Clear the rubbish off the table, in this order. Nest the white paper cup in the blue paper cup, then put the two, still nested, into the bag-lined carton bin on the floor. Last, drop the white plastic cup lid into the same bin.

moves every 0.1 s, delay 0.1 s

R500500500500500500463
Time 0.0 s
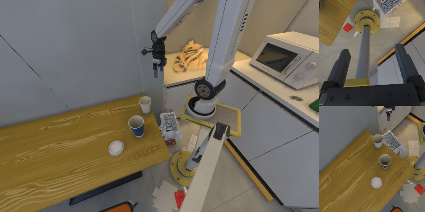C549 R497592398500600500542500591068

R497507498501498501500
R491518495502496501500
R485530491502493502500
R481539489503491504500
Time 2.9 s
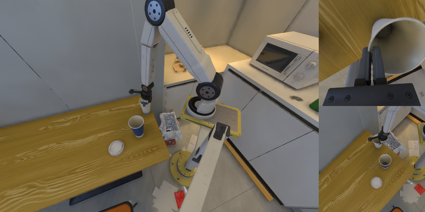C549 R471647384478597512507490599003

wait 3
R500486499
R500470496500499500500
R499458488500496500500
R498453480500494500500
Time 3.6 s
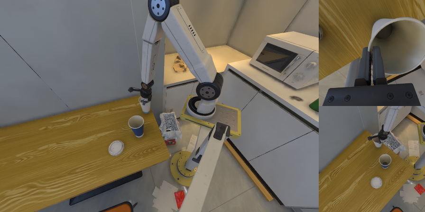C549 R471639383478597512506490599003

R498451474500492499500
R498453470500490499500
R497455465500489500500
R496459461499487500500
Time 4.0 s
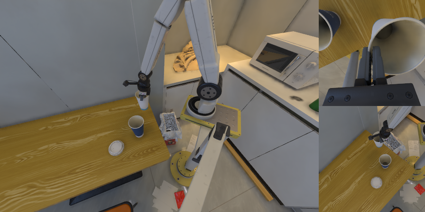C549 R470618371478597509493489599003

R496465456499485500500
R495473452499483500500
R495485449500482500500
R495496450500482500500
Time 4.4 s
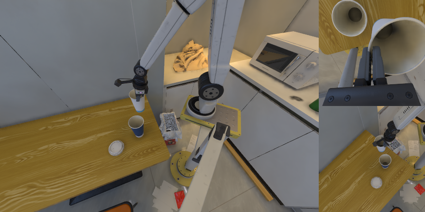C549 R469604352476597503471490595003

R497503459499486500500
R498506470499490500500
R499505484500494500500
hold
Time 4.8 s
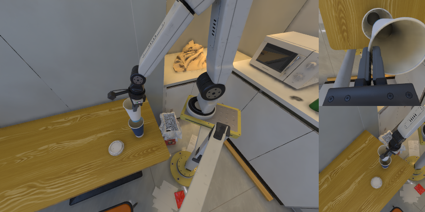C549 R468605337476597499454490588003

hold
hold
hold
R500513499
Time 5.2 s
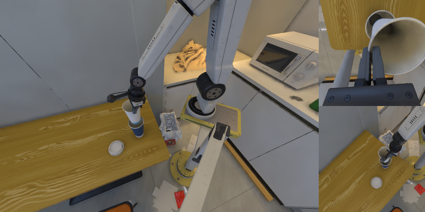C549 R468605336476597499453490588003

R500527499
R500539499
R500545500
R501546500
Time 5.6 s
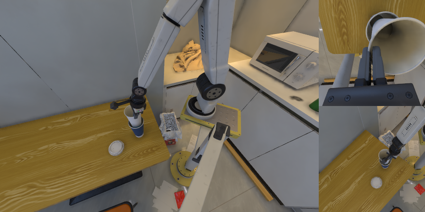C549 R467621336476597499453490588003

R500542500
R500533500
R500525500
R500516500
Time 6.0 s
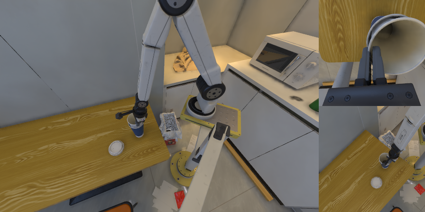C549 R468636336476597498453490588003

R500510500500500500522
R500505500
hold
hold
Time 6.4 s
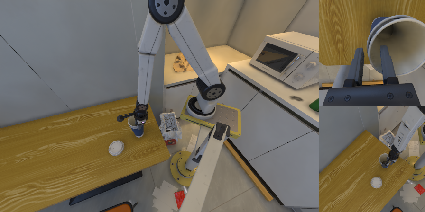C549 R468639336476597498453490588025

hold
hold
R504487502
R508476505500501500540
R511476514500505500540
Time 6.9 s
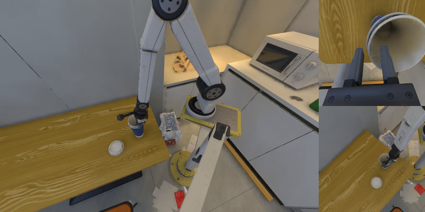C549 R469633337476597498453490588038

R512485522500508500531
R515503527500510500500
R517522529500511500500
R518538527500511501500
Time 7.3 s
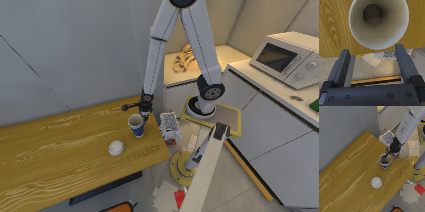C549 R475634347476597501466490594068

R516545522500511503500
R511544513500511508500
R504538506500510513500
R499529499499509516500
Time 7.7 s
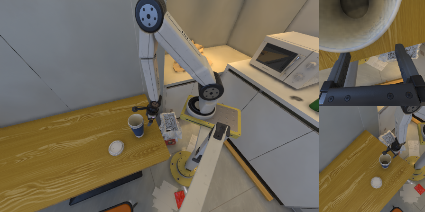C549 R480652354466594505482488598068

R496522496499508517500
R494517493498506518500
R492513491497505519500
R491510490496504519500
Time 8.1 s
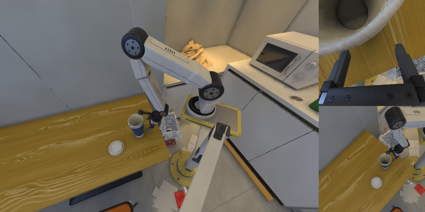C549 R478660351443582507495488599068

R491509490495504518500
R492508489495503517500
R492506489494502516500
R494504491495501513500
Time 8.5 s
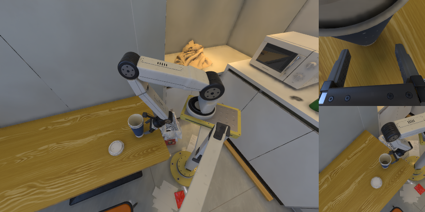C549 R474664346425566504502496600068

R495502493496501510500
R497501496
hold
R501500500500500500500
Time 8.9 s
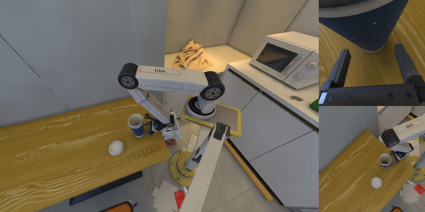C549 R473664345419559503503500600068

hold
hold
R494502500
R488504501
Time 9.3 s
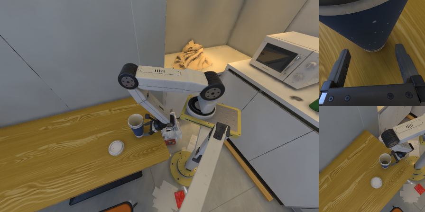C549 R472665345419559503503500600068

R485505501
R487504501
R492502500
hold
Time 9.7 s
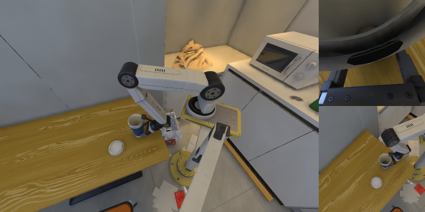C549 R467666345419559503503500600068

hold
R500500500500500500460
R500500500500500500460
R500500500500500500460
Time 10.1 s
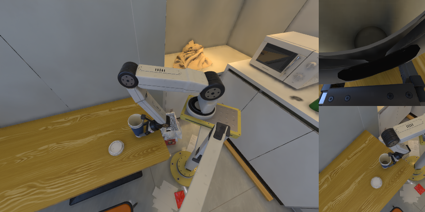C549 R467666345419559503503500600061

R500500500500500500490
R500500500500500500490
R500500500500500500490
R500500500500500500490
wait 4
R502489505500502500500
R505479513500505500500
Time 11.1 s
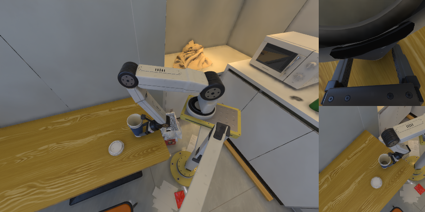C549 R467665345419559503504500600059

R511477527500510500500
R517481539500514500500
R522485544500517499500
R524488545500519499500
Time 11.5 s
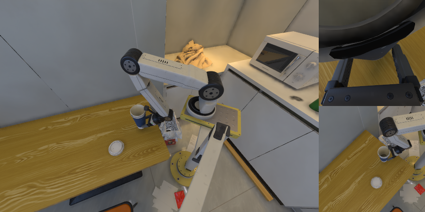C549 R474656360422560518523500597059

R526492544500519499500
R528497542499519498500
R530503539499519498500
R530508538499519498500
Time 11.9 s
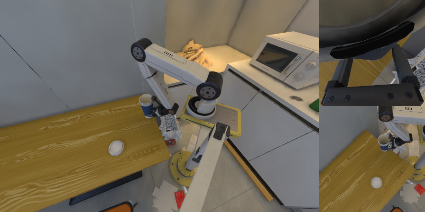C549 R486655378432562539549500587059

R530515537499519498500
R530521536499519498500
R531528534498518498500
R530534532498518497500
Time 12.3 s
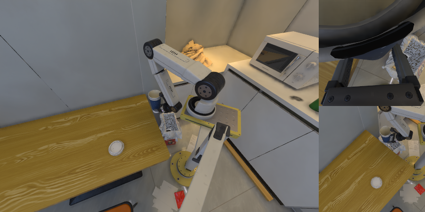C549 R499663394446565554571500570059

R528539530498516497500
R526542528497515498500
R523544526497513499500
R521546524497512498500
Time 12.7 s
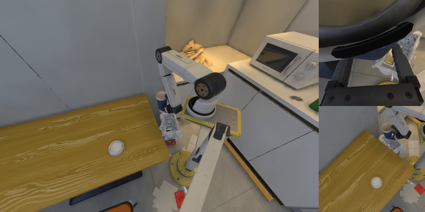C549 R510681406461568562585500553059

R520547523497511498500
R518548522497510498500
R517548520498509499500
R516549520498508499500
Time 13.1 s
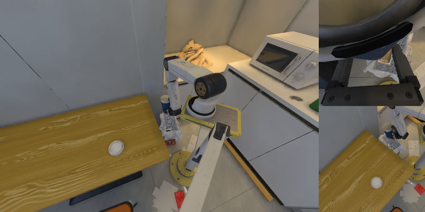C549 R518702416472571565592500539059

R516549519497507499500
R515549519497507499500
R514550518497507499500
R513550518497506499500
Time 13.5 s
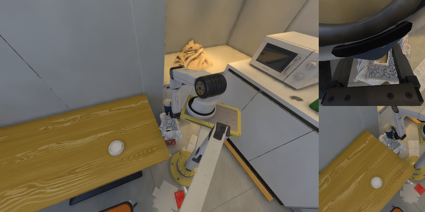C549 R524724424480574564596500529059

R513549518497505499500
R512546517498505499500
R510536513498504499500
R507525509499503500500
